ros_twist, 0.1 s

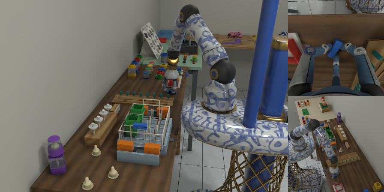R 340 -379 17, 1 0 -100, 47 88 1, 25, tips 0 -21 147, 16 10 148, -19 12 146. Base. Camera 121 1182 686, 23 -88 -41, -97 -24 -1

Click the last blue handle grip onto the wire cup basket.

twist: {linear: {x: 0.000, y: 0.000, z: 0.000}, angular: {x: 0.00, y: 0.00, z: 0.00}}
gripper: {position: 0.001}
thumb: {thumb_x: 0.000, thumb_y: 0.131, thumb_z: -0.090}
index: {index_x: -0.147, index_y: -0.081, index_z: -0.140}
middle: {middle_x: 0.146, middle_y: -0.088, middle_z: -0.137}
cmd_vel: {linear: {x: 0.000, y: 0.000}, angular: {z: 0.00}}
